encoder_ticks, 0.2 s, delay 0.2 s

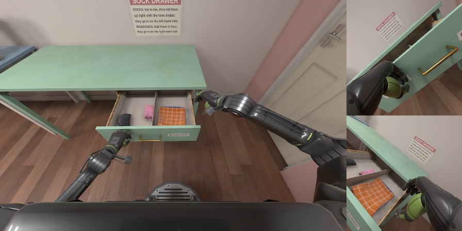R joints 49 54 -59 121 36 -52 48, 500 -138 255, 25 21 -94, 89 34 31, 56, tips 15 11 124, 21 83 125, 3 82 125, -13 83 122, -27 86 109. L joints -22 38 -11 122 -5 -36 39, 396 257 87, 38 -3 -92, -92 9 -39, 5, tips 15 -36 124, 21 -57 125, 4 -55 125, -13 -58 121, -27 -60 109. Torso joints 372. Base. Head 0 52. Camera 95 0 696, 62 0 -79, 0 -100 0
2608,2667,1380,3424,2452,1454,2597,56,15,11,124,21,83,125,3,82,125,-13,83,122,-27,86,109,1793,2482,1921,3437,1995,1641,2497,5,15,-36,124,21,-57,125,4,-55,125,-13,-58,121,-27,-60,109,372,0,0,2048,2048,2639

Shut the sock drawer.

2608,2666,1379,3423,2453,1454,2596,57,15,11,124,21,83,125,4,82,125,-13,83,122,-27,86,109,1813,2484,1913,3425,2006,1636,2494,7,15,-37,124,21,-57,125,4,-59,126,-13,-58,121,-27,-60,109,372,0,0,2048,2048,2639
